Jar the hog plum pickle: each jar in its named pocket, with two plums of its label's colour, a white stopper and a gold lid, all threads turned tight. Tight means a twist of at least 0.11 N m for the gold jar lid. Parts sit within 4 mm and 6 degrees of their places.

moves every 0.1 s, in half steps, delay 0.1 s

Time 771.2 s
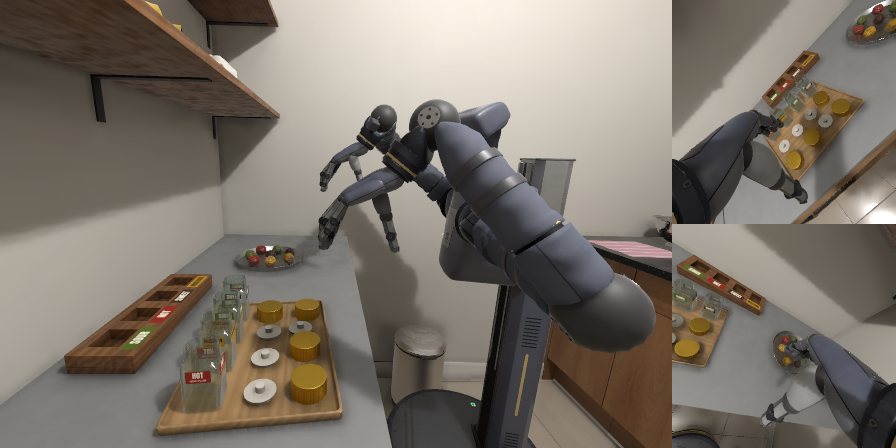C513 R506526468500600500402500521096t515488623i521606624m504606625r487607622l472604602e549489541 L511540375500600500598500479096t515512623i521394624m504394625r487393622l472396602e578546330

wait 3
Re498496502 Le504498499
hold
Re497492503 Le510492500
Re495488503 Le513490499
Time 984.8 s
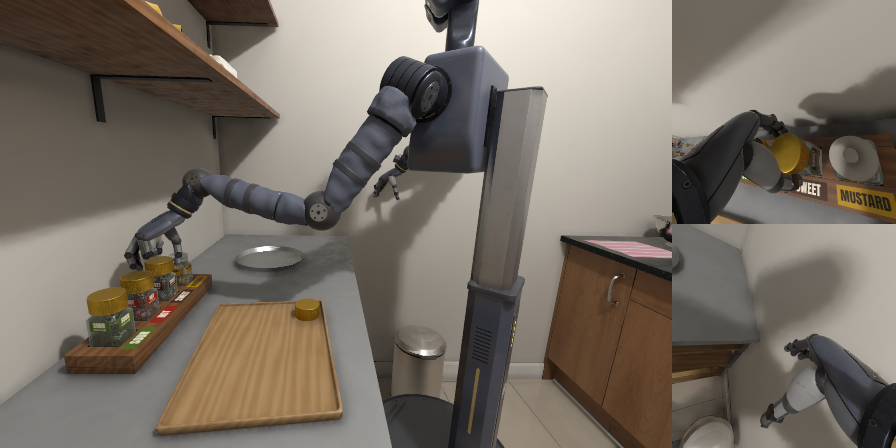C513 R560547595500600500423500564096t515488623i521606624m504606625r487607622l472604602e654467580 L392570425500600501575500566065t515494625i524413626m506413626r490459564l478460558e490533430

L500498500498456500500
Lr500501501
L500500500
hold
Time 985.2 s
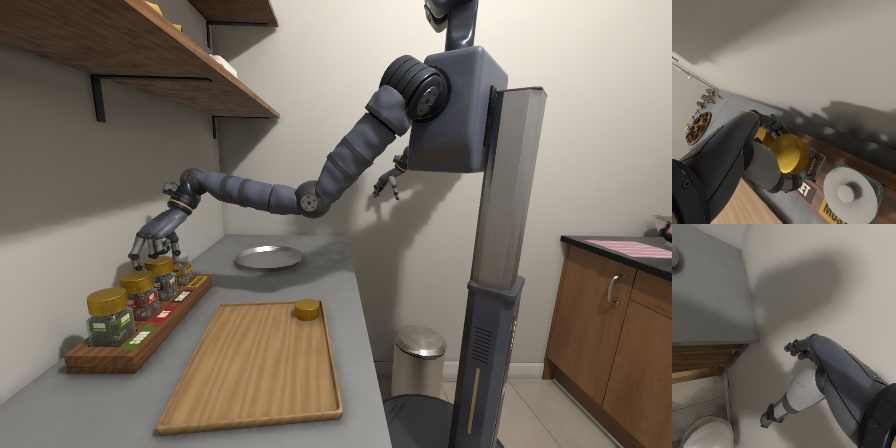C513 R560547595500600500423500564096t515488623i521606624m504606625r487607622l472604602e654467580 L392570425500600500555500584065t515494625i524413626m506413626r490460566l479460559e487530434

Lt500496500i500503500m500504500
L500500502500502498500i500504500m500505500
L500500500500504498500t500496500m500505500
L500500498500502500500t500496500i500504500m500505500
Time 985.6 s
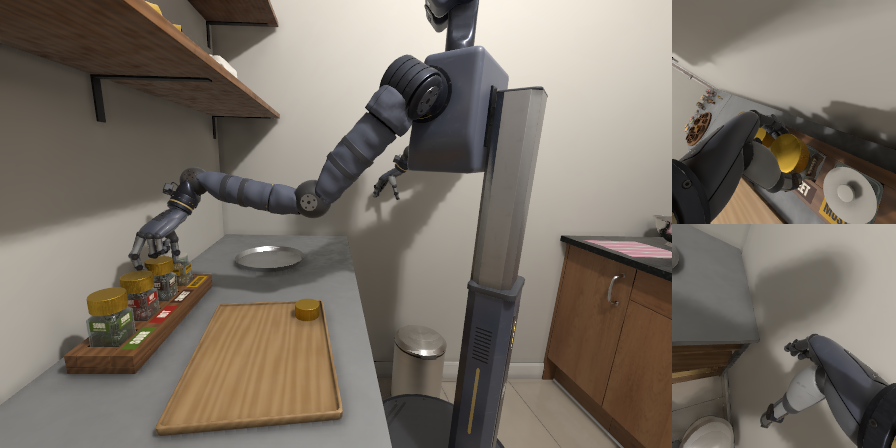C513 R560547595500600500423500564096t515488623i521606624m504606625r487607622l472604602e654467580 L392570426500600500556500583059t515491625i524416626m506417626r490460566l479460559e486529434

L500500498500502500500t500496500i500505500m500506500
L500500500500526500500t500501500
L500500500500558500500i500505500m500500499
L500502500500584500500t499494500i500502500m500503499
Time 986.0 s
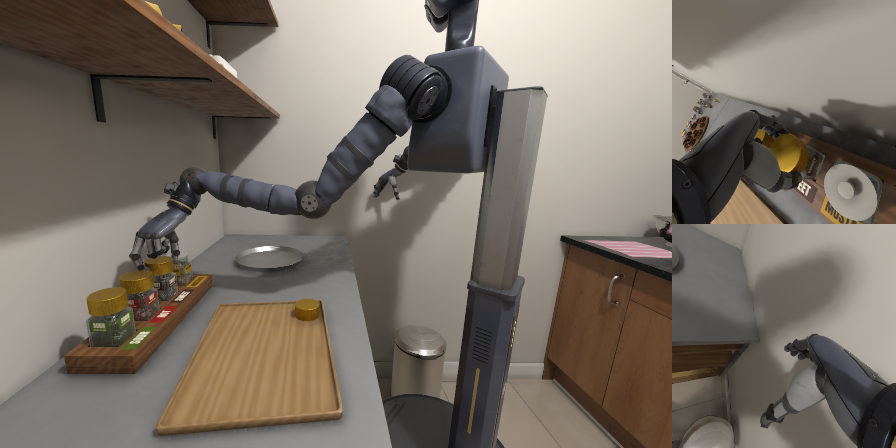C513 R560547595500600500423500564096t515488623i521606624m504606625r487607622l472604602e654467580 L392570426501600500567500574055t516491625i524420626m506421626r490460566l479460559e490532430

L500502500502598500500t500483498i499505499m500507498r500500497l500500498e532524419
L502500498502602500500t501474496i499509498m500511497
L500500500502604500500t501475496i499512498m500512497r500500497l501500497
L500500502502606500500t501475496i499514498m500515497r500500497
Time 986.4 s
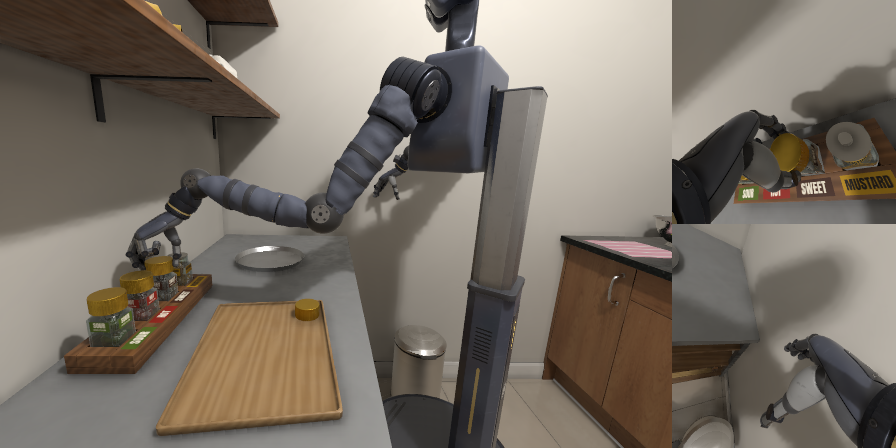C513 R560547595500600500423500564096t515488623i521606624m504606625r487607622l472604602e654467580 L392570426501600500599499512052t516487624i524420625m506421625r490460564l479460557e494535413

L500500502502606500500r500500497l501499498
L502500500502604500500r500500497l500500498
L502500500502602500500r500500497l500500498
L500500500502592498500
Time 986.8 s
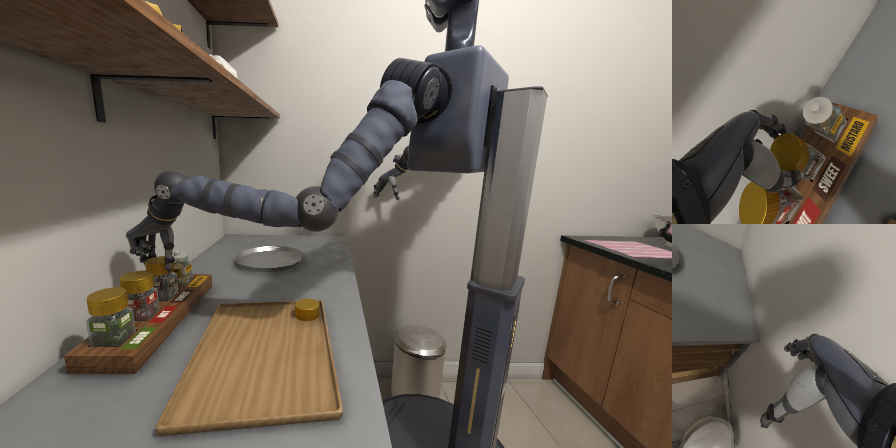C513 R560547595500600500423500564096t515488623i521606624m504606625r487607622l472604602e654467580 L392570426500600499579499439051t515488624i524421625m507422625r490460561l479460555e486526400

L500500500502574498500r500499497l500499498
L502500498502544500500
L502498498
Lt501474495r499499499l500499498
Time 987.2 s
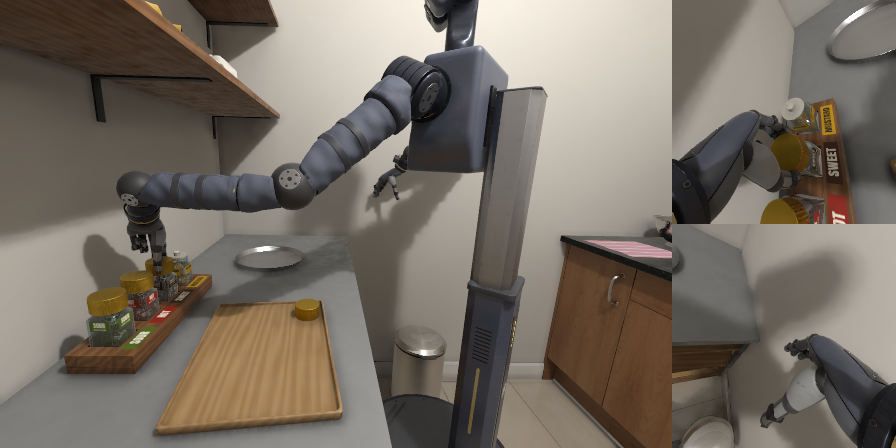C513 R560547595500600500423500564096t515488623i521606624m504606625r487607622l472604602e654467580 L392570426500600500545500411051t515488625i524421625m507422625r490459558l479459552e478518401

hold
hold
L500500500500502500500t501480497i499510499m499510497r500499499
L500500502500504500500t500493500i500503500m500504500r501500500
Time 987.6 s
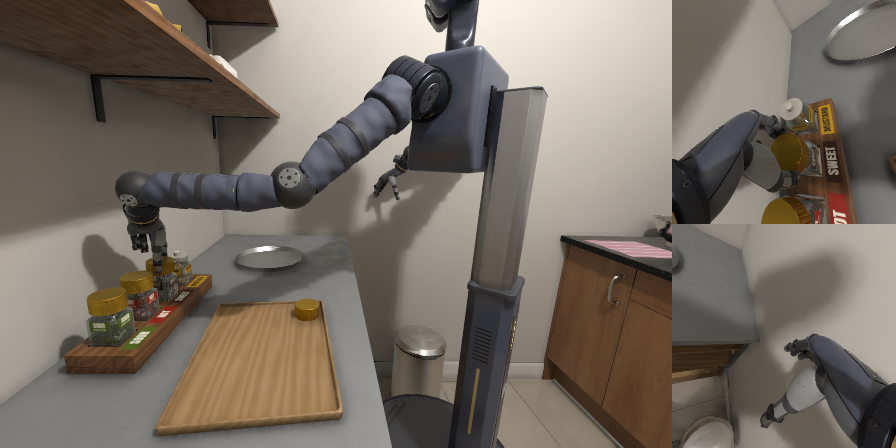C513 R560547595500600500423500564096t515488623i521606624m504606625r487607622l472604602e654467580 L392570426500600500545500411051t515488624i524421625m507422625r490459557l478458551e478518401

Lt500501500i500499500m500499500l500500501
L502500500500492500500t500502500i500498500m501498500r500501501
L500500498500466498500t500503500i500497500m500497500
L500500500500440498500t500504500i500496500m500496500e546546494
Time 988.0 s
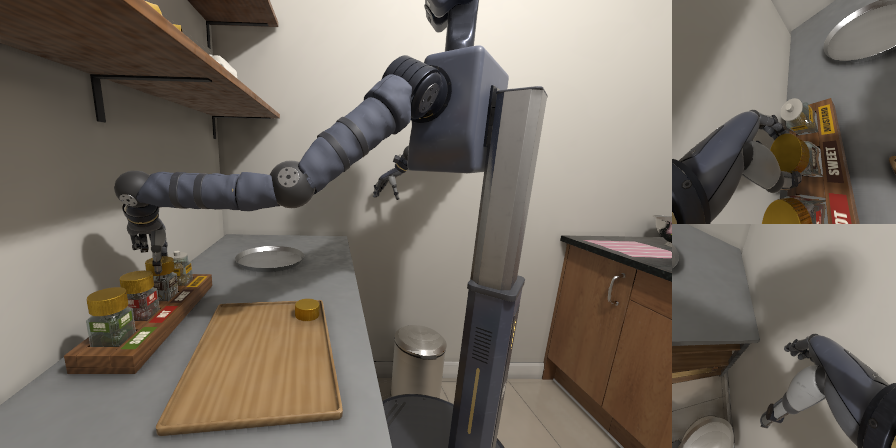C513 R560547595500600500423500564096t515488623i521606624m504606625r487607622l472604602e654467580 L392570426500600500548500412056t515491624i524419625m507420626r490459557l478458552e480520400

L500500500498418500500t500505500i500494500m500492500r500500502l501502503
L502500500498402502500t500502500m500494500r500499504l500501503e558556515
L500498500500396502500m500497500r500500505l501503504
L500500500500396500500t500499500l500501504
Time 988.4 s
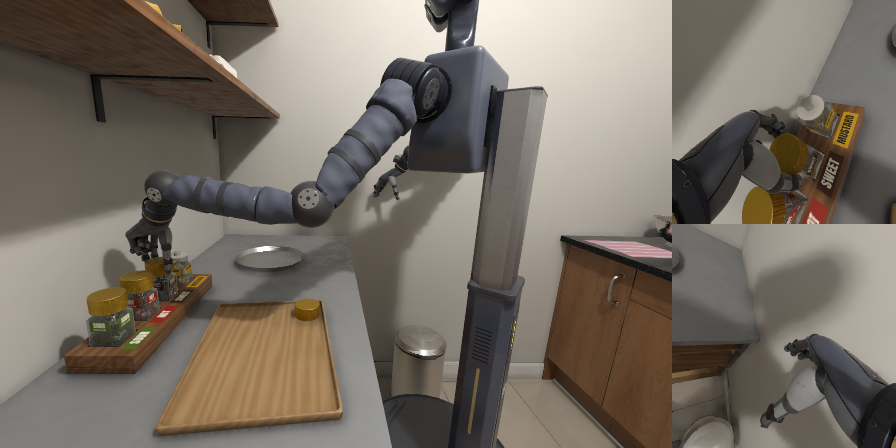C513 R560547595500600500423500564096t515488623i521606624m504606625r487607622l472604602e654467580 L392570426501600500591499458066t515495625i524413625m507413626r490459560l478460554e492531403

L498500500500396500500t500499500l501501504
L498500500500394500500r500500502
L498500500498394500500r500500502
L500500502498398500500r500500502l500500501
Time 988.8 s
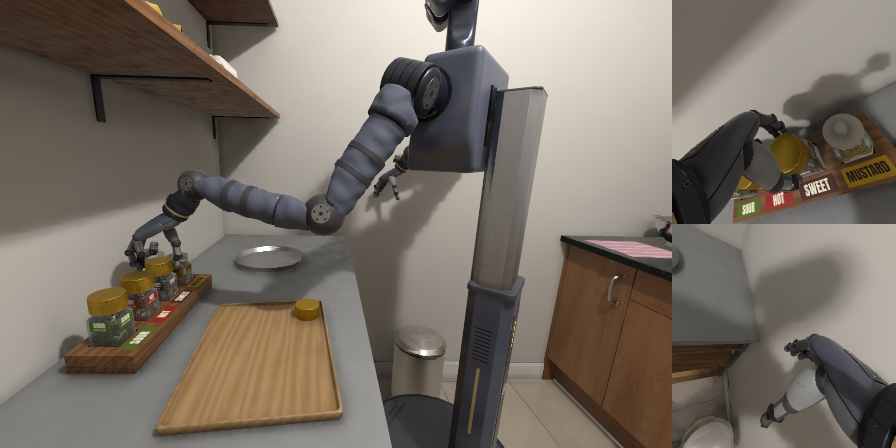C513 R560547595500600500423500564096t515488623i521606624m504606625r487607622l472604602e654467580 L392570425500600501594499534066t515494624i524413625m507413626r490459563l479461558e493535420

L500498502498408500500r500500502l500500501
L500498502496424499500
L500498500497456497500
hold
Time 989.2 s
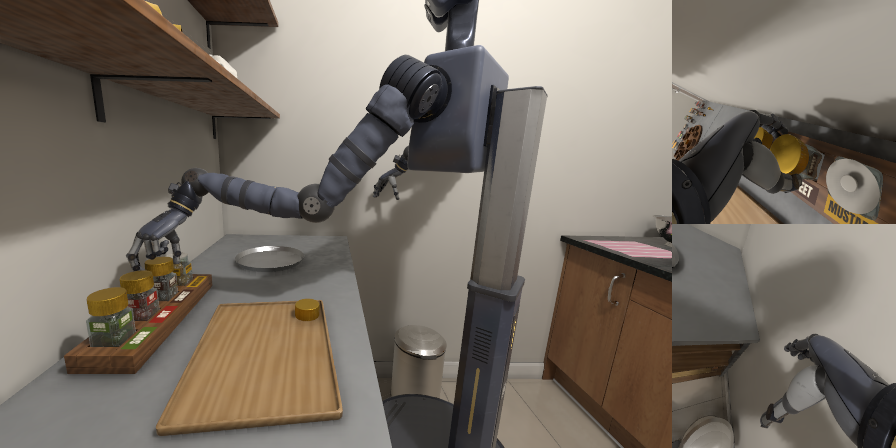C513 R560547595500600500423500564096t515488623i521606624m504606625r487607622l472604602e654467580 L392570426499600500557500582065t515494624i524413625m507413626r490459566l479461560e486529433

L500500498500498500500
L502500500
hold
Lt500496500i500504500m500504500
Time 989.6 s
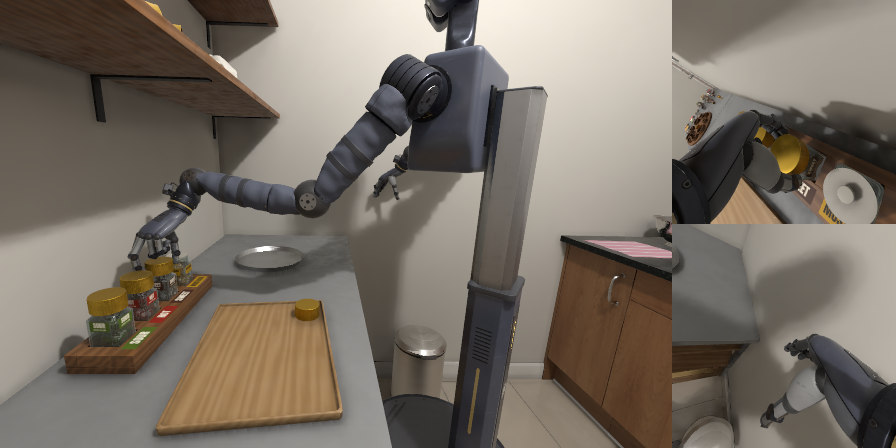C513 R560547595500600500423500564096t515488623i521606624m504606625r487607622l472604602e654467580 L392570425500600500555500584065t515494624i524413625m507413626r490459566l479461560e486529433

L500500500500502498500t500495500i500505500m500505500
L500500500500504498500m500505500
L498500498500502500500t500496500i500505500m500505500
L500500498500502500500t500496500i500505500m500506500
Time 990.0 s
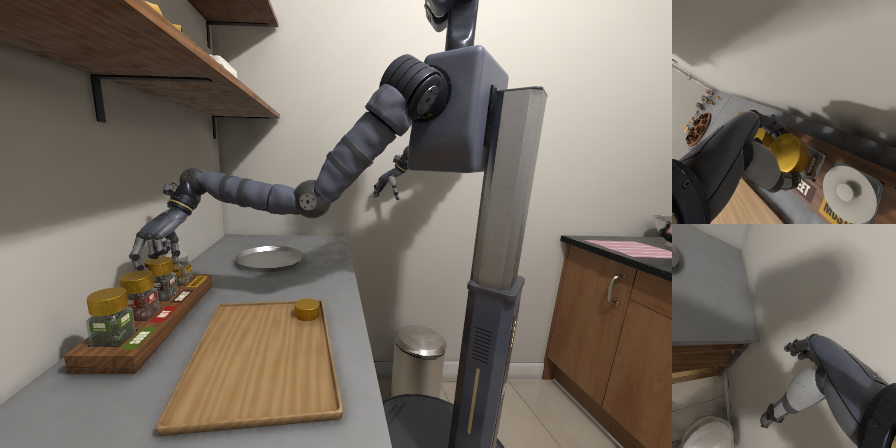C513 R560547595500600500423500564096t515488623i521606624m504606625r487607622l472604602e654467580 L392570426501600500556500583057t515490625i524418625m506418626r490459566l479461560e486529433

L500500500500526500500t500501500i500505500
L500502500500558500500t500499500i499500500m500501499
L500502500500584500500t500489499i499504499m500504498r500500499l500500499
L502502500502598500500t500478498i499508499m500508498r500500497l501500497
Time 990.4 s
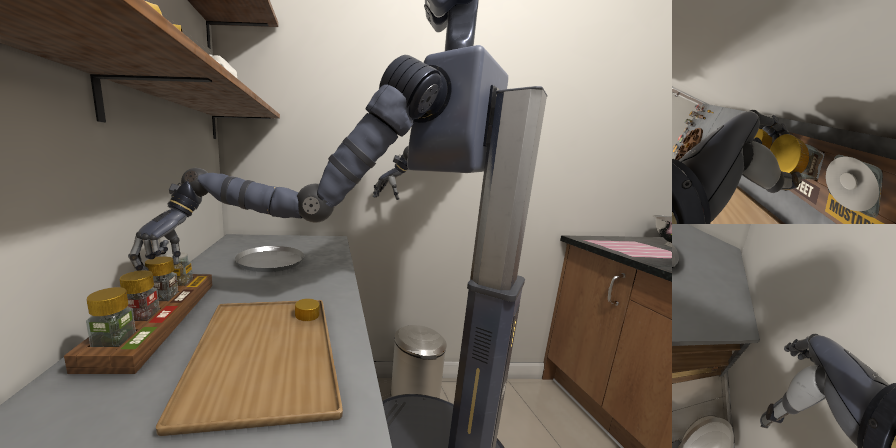C513 R560547596500600500423500564096t515488623i521606624m504606625r487607622l472604602e654467580 L392570426501600500577500563055t516491625i524420626m506420625r490459566l479461560e491534425

L500500500502604500500t501473495i499512498m500512497
L500500500502604500500t500475496r500500497
L500500500502604500500t500475495i499514498m499514497r500500497l501500497
L500500500502604500500
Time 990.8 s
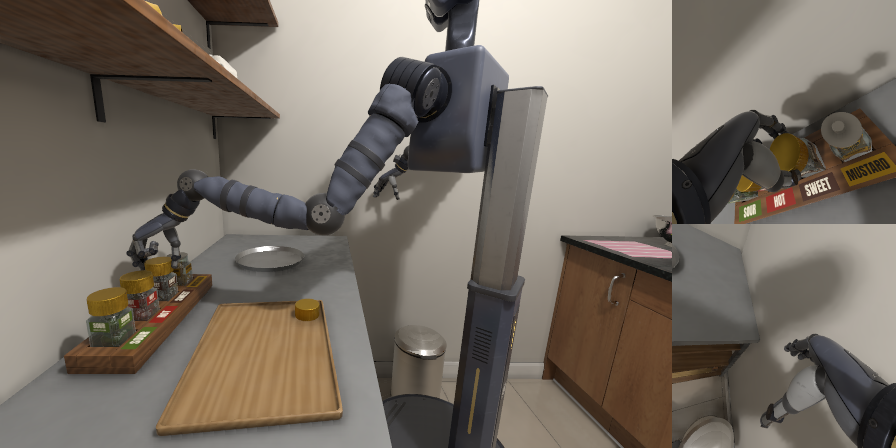C513 R560547595500600500423500564096t515488623i521606624m504606625r487607622l472604602e654467580 L392571426501600499600499493052t516487624i524420625m507420625r490459562l479461557e493533407

L500500500502606500500r500500497
L502500500502604500500m500514497r499500497l500500498
L500500500502592500500
L500498498502574498500
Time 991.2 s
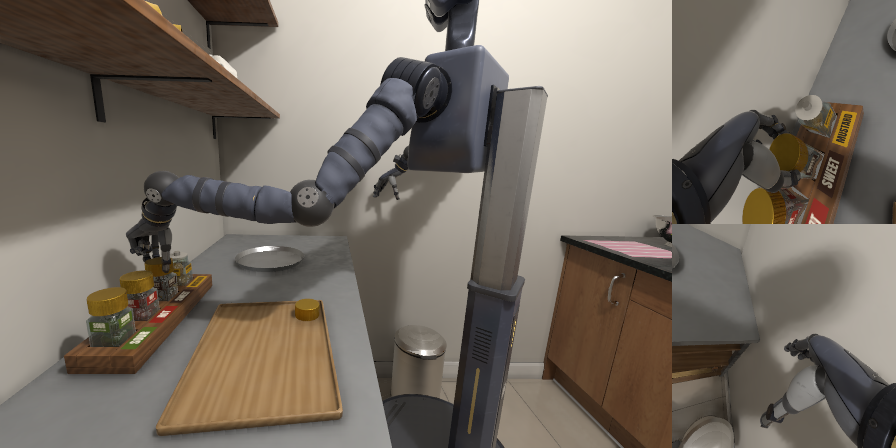C513 R560547595500600500423500564096t515488623i521606624m504606625r487607622l472604602e654467580 L392571426500600499567499426052t515487624i524421625m506420625r490460559l479461554e483522400

L502498498502544498500r500499498l500499499
hold
L502498500
Lr500499499l500499499
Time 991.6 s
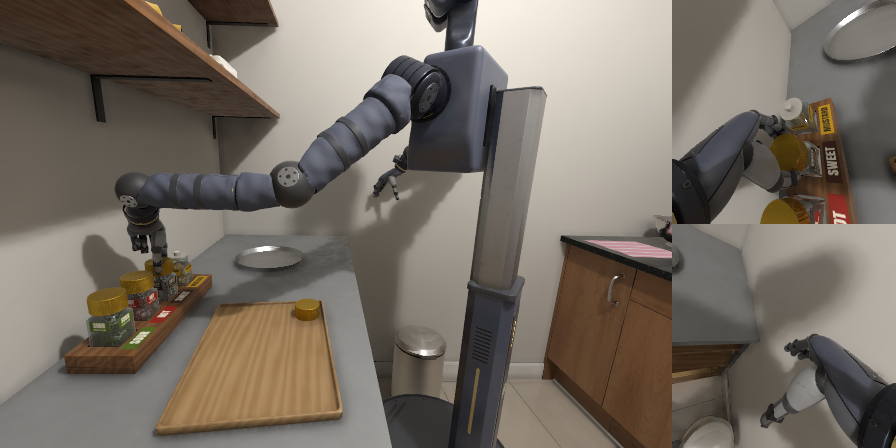C513 R560547595500600500423500564096t515488623i521606624m504606625r487607622l472604602e654467580 L392571426500600500545500411052t515487624i524421625m506420625r490459557l479460552e478518401

hold
Lt501481497i499510499m500510498
L500498500500502500500t500494500i500503500m500504500
L500498500500504500500t500501500i500499500m500499500r500501500l500501501
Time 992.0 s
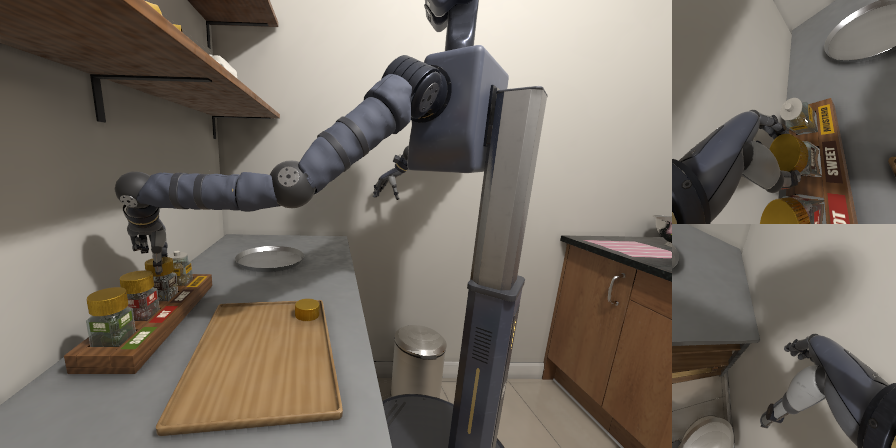C513 R560547595500600500423500564096t515488623i521606624m504606625r487607622l472604602e654467580 L392571426500600500544500410052t515488624i524421625m506420625r490458557l478459551e478517401

Lt500502500i500498500m500498500
L500500498500492500500t500503500i500497500m500497500
L500500500500466500500t500504500i500496500m500496500
L500500500498440500500t500504500i500495500m500495500r500501502l501500502e549550490
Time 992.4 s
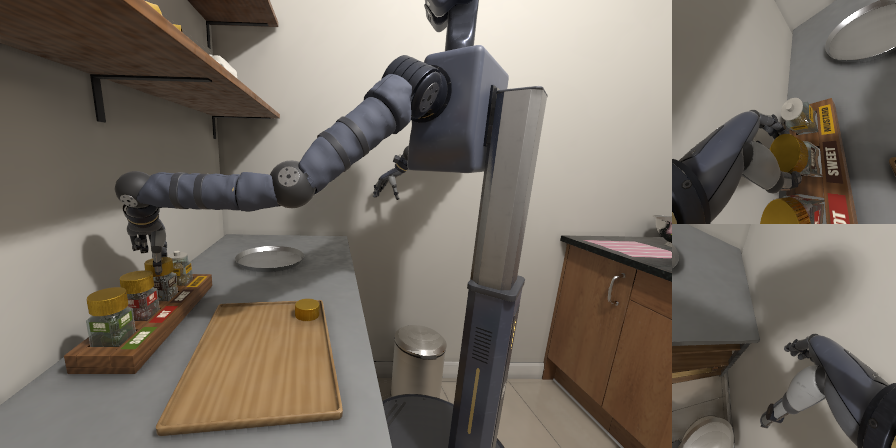C513 R560547595500600500423500564096t515488623i521606624m504606625r487607622l472604602e654467580 L392570426500600500548500413058t515491624i524418625m506417625r490459557l478460552e478518401

L502500500498418500500r500499505l501501505
L500500500500402500500t500501500r500500505
L500500500500396500500r500500503e548548535
L500500500500396500500r500500502l500500502
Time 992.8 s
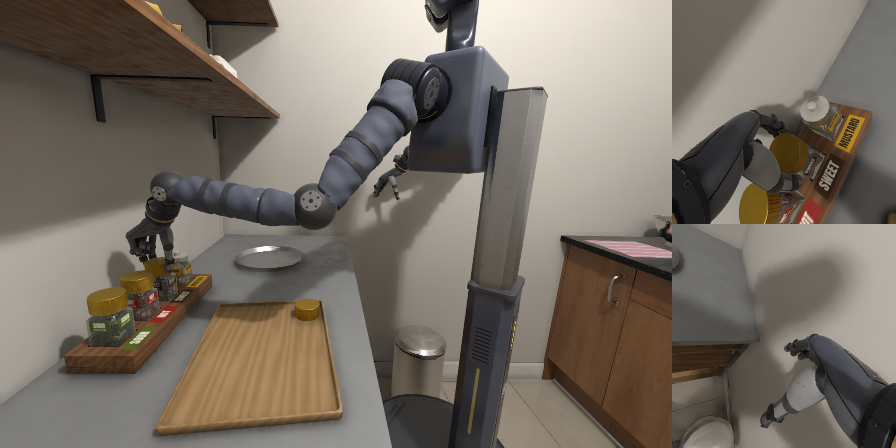C513 R561547595500600500423500564096t515488623i521606624m504606625r487607622l472604602e654467580 L392571425501600500594499467065t515494624i524414625m506413625r490459562l479461557e492531402

L500500500500396500500t500499500r500500502l500500502
L498500502498396502500
L500500502498394500500r500500502l500500502
L500500502498396500500r500500502
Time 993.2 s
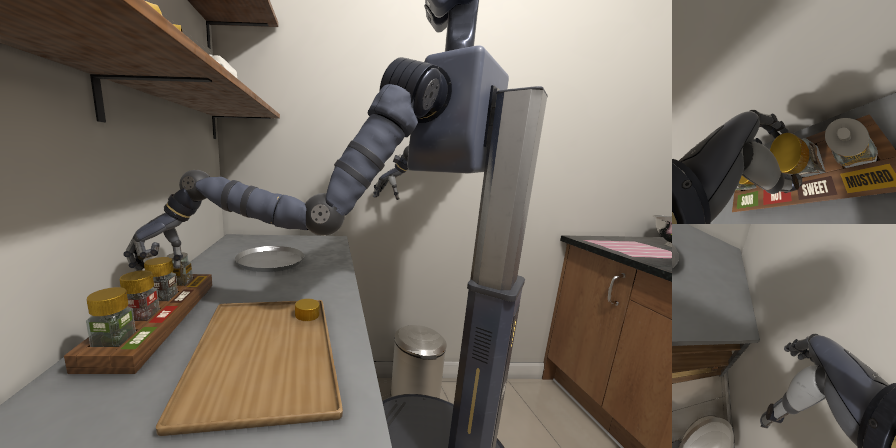C513 R560547595500600500423500564096t515488623i521606624m504606625r487607622l472604602e654467580 L392571425500600501591500543065t515493624i524414625m506413625r490459564l478461559e493535420

L500500500498408500500
L500500502498426498500
L500500500498456498500
hold
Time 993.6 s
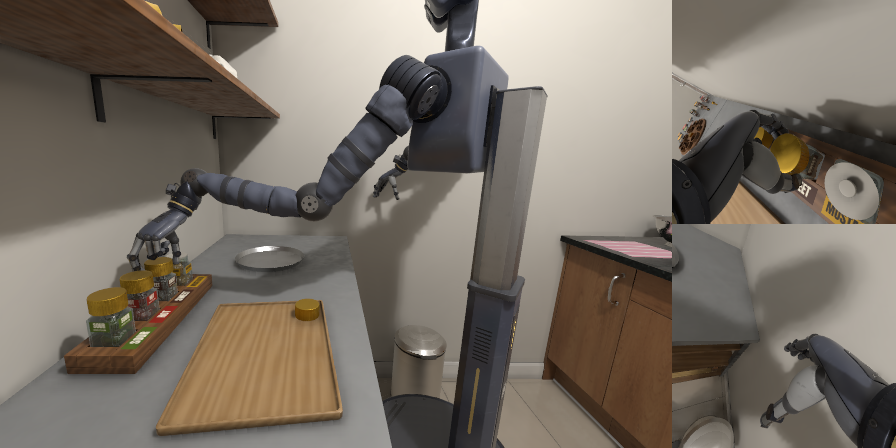C513 R560547595500600500423500564096t515488623i521606624m504606625r487607622l472604602e654467580 L392570425500600500556500583065t515493624i524414625m506413625r490459565l478461560e486530432

L502500500
hold
L500500500500500500500
L500500500
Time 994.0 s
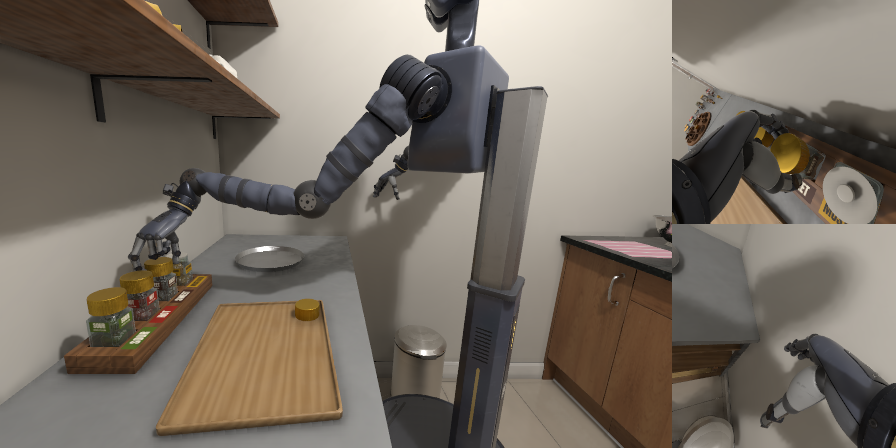C513 R561547595500600500423500564096t515488623i521606624m504606625r487607622l472604602e654467580 L392570425500600500555500583065t515493624i524414625m506413625r490459565l478461560e486529432

Lt500495500i499505500m500505500
L500500500500504500500
Lt500495500i500505500m500505500
L500500498500498500500t500495500i500505500m500505500
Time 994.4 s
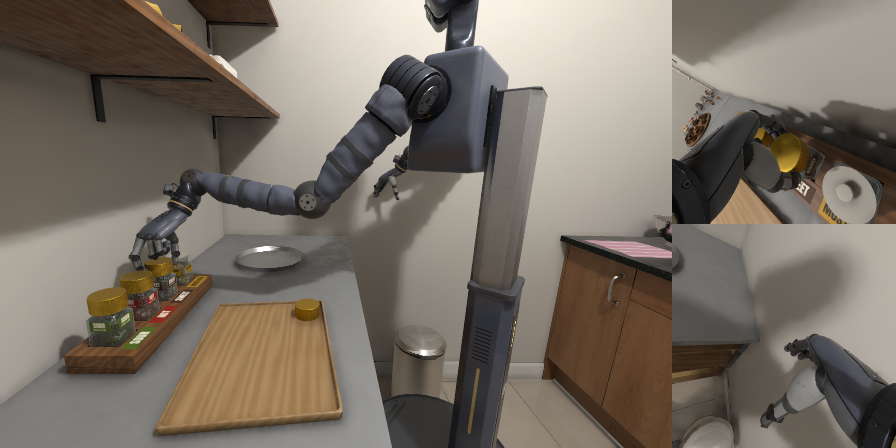C513 R560547595500600500423500564096t515488623i521606624m504606625r487607622l472604602e654467580 L392571426500600500557500582057t515490624i523418625m506418625r490459565l478461560e486530432

L500500498500510500500t500501500i500505500m500505500
L500500500500538500500i499500500m500505500
L500500500500566500500t500492500i500503500m500502500l501500499
L500502500500584500500t501476497i499509499m500507498r500500498l501499498
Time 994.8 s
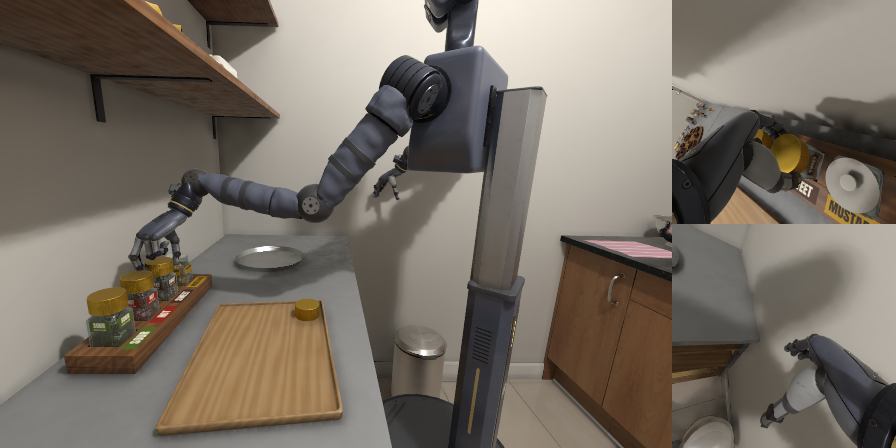C513 R560547595500600500423500564096t515488623i521606624m504606625r487607622l472604602e654467580 L392571425500600500576500566055t515491624i523420625m506421626r490459565l478461560e490533427

L500500500500590500500t502464492i499516497m500513496r500500497l501500497
L500500500502592500500t502463491i499518497m500516495
L498500502502594500500t502463490i499521496m500519494r500500497l500500497
L500500502502596500500r500500497
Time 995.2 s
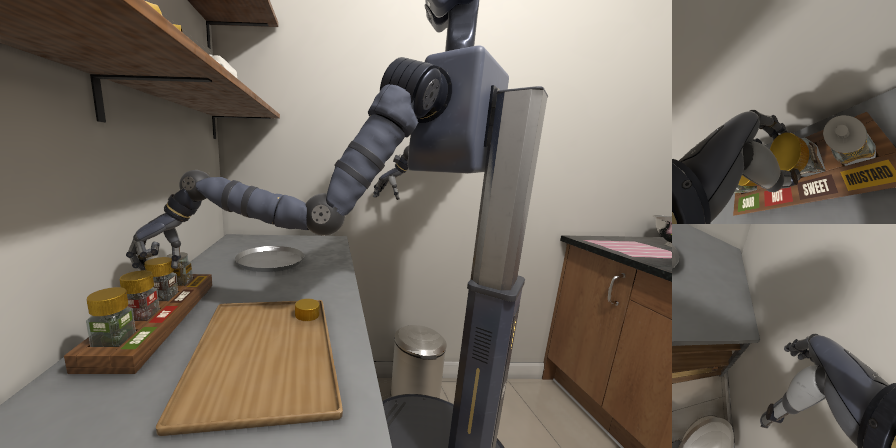C513 R560547595500600500423500564096t515488623i521606624m504606625r487607622l472604602e654467580 L392571426500600499600500503051t515487624i524420625m506421625r490460562l479461557e494535411

L500500500502588500500l501499498
L500500500502576500500r499500497l501499498
L500500500502558500500
L500500500500538500500i497520496m499518495r500499497l500500498
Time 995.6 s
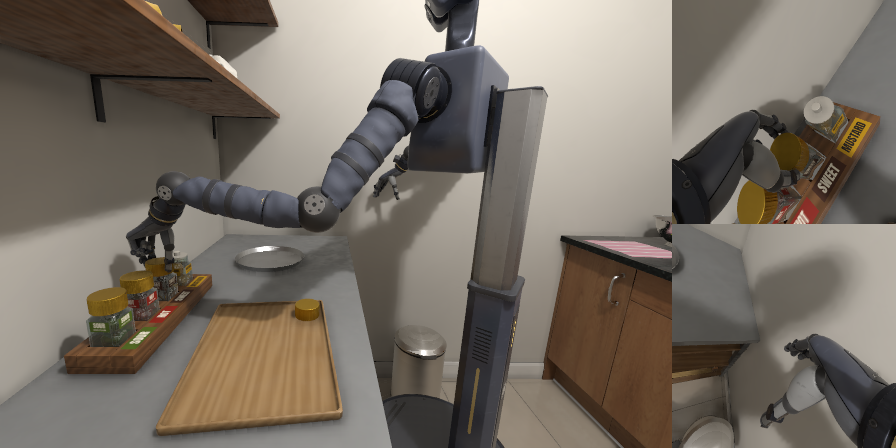C513 R560547595500600500423500564096t515488623i521606624m504606625r487607622l472604602e654467580 L392571426500600500586500449051t515487624i525420625m507421625r490459559l479460554e490529400

L502500502500526498500
L502500502500522498500r500499498l500500498
L500500500502522500500
L500500500502522500500
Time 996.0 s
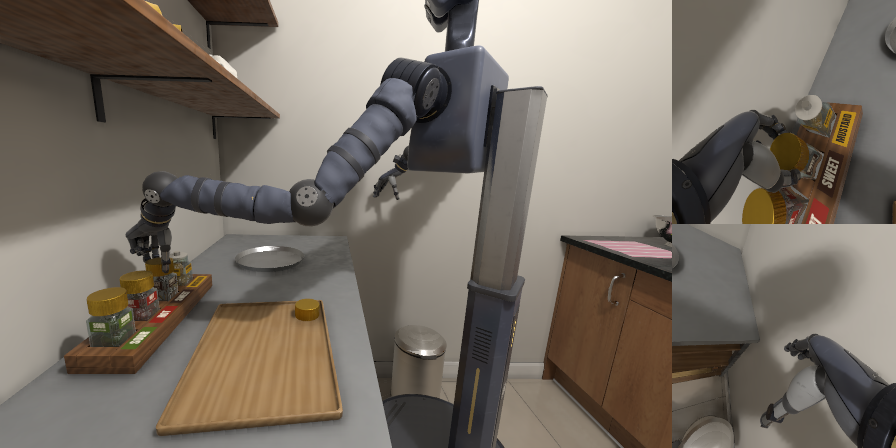C513 R560547595500600500423500564096t515488623i521606624m504606625r487607622l472604602e654467580 L392571426500600500576500435051t516486624i523420625m506421625r490459557l479460552e487526399

L502500500500522500500r499499499l500499499
L502500502500522500500
L502500500500520500500
L502500500500514500500
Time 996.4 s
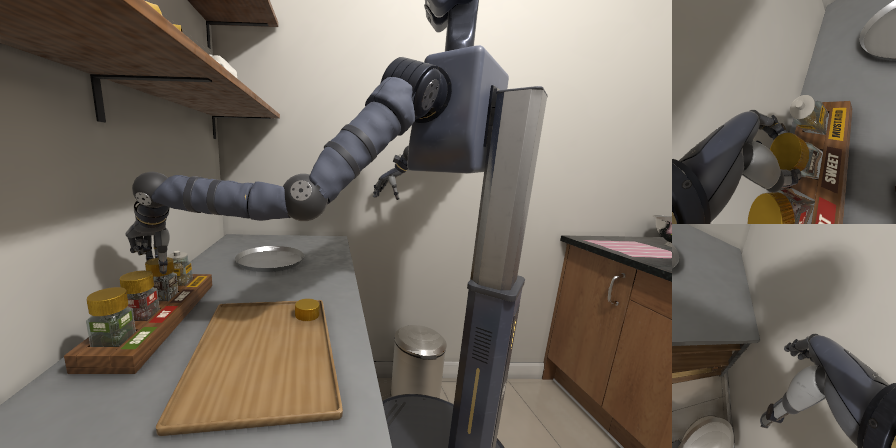C513 R560547595500600500423500564096t515488623i521606624m504606625r487607622l472604602e654467580 L392571426500600500565500424051t517486624i523420625m505421625r490458556l478459551e484523399

L502500502500510500500
L502500500500508500500
L502500500500508500500
L502500500500508500500t499464490r500499500l500499500
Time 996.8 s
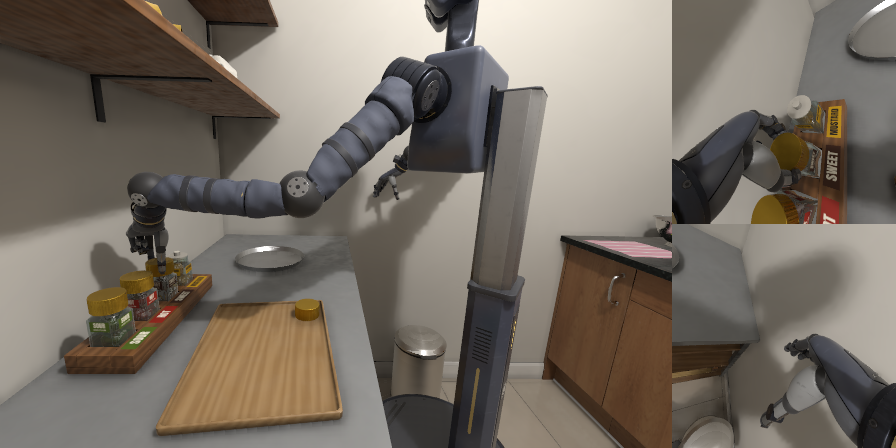C513 R560547595500600500423500564096t515488623i521606624m504606625r487607622l472604602e654467580 L392571426500600500561500421051t517486624i523420625m505421625r490458556l478459551e483522399

L502500500500512500500
L502500502500518500500
L502500500500516500500
L504500501500510500500t494464490
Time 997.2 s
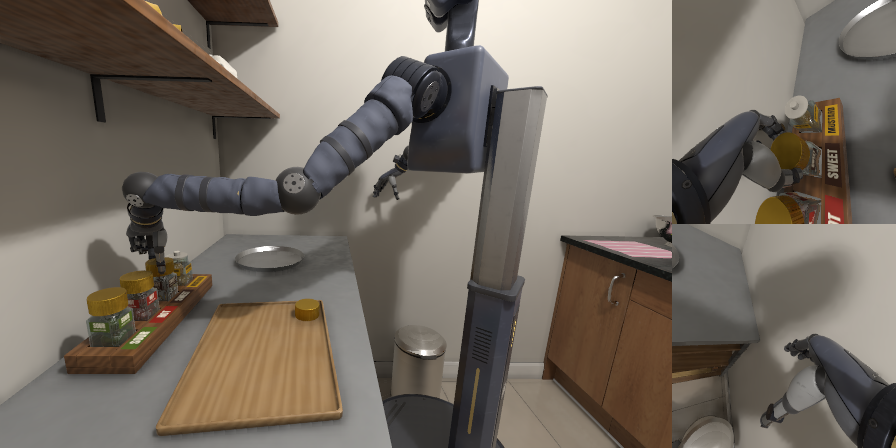C513 R560547595500600500423500564096t515488623i521606624m504606625r487607622l472604602e654467580 L392571426500600500554500416050t520486624i522420625m505423625r490457556l478458551e481520400

hold
L502498500500498500500
Lt491464490
hold
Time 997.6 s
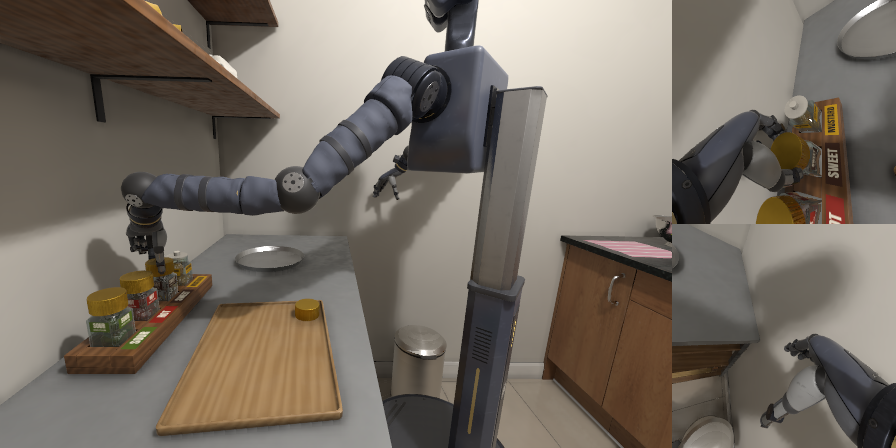C513 R560547595500600500423500564096t515488623i521606624m504606625r487607622l472604602e654467580 L392571426500600500555500416050t520486624i522420625m505422625r490457556l478458551e481520400

hold
Lt491464489i501521496m502516495
Lt495480497i501512499m501509498
L502500500t499498500i500501500m500501500
L502500500t500501500i499498500m499499500
Lt499502500i499497500m500497500
L500498500500504500500t499503500i500496500m500496500
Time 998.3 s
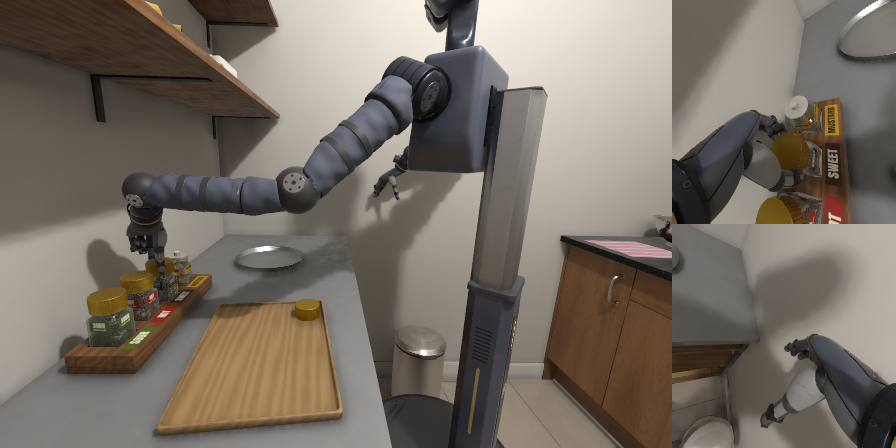C513 R560547595500600500423500564096t515488623i521606624m504606625r487607622l472604602e654467580 L392571426500600500554500416055t520489625i522418625m504420625r490457556l478458551e481520400

Lt499507500i500493500m501493500r500501502l500501501
L502484498t497511500i501489500m501487500r500503503l501502503
L508458500t497508500i501493500m501490500r500502506l501502506
L529446498500502500500t497504500i501497500m501495500r500500504l501501503
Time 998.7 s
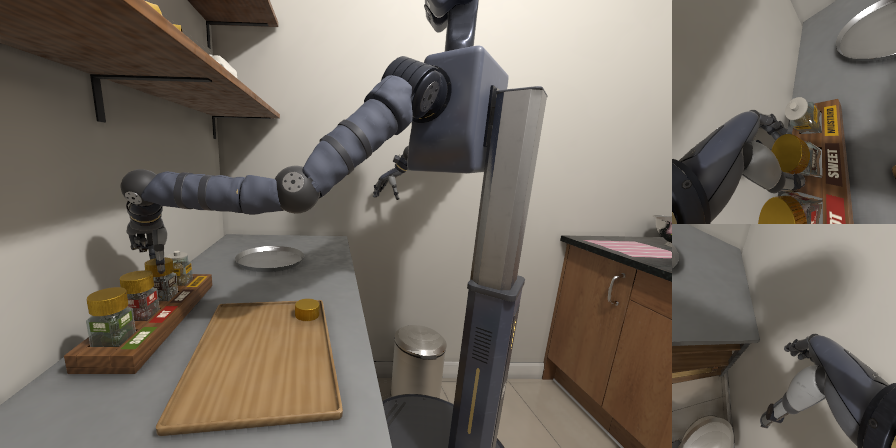C513 R560547595500600500423500564096t515488623i521606624m504606625r487607622l472604602e654467580 L392567426500600500553500415075t517499625i523408626m505409625r490460559l478460554e481520399

L569460494500504500500r500500503
L600480491500506500500t499499500r500500502l500500502
L614496492502506498500r500500502l500500502
L614506492500506498500r500500502
